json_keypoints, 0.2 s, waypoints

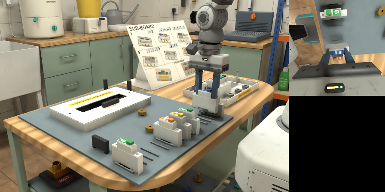R 371 -60 99, 0 0 -100, 100 -1 0, 44. Base. Camera -10 674 373, 62 -71 -34, -76 -65 -1
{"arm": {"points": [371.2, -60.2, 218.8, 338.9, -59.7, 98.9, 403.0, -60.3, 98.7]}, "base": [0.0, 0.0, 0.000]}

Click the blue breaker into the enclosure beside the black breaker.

{"arm": {"points": [373.5, -65.4, 260.6, 346.0, -65.0, 140.7, 400.2, -65.5, 140.6]}, "base": [0.0, -0.1, 0.000]}
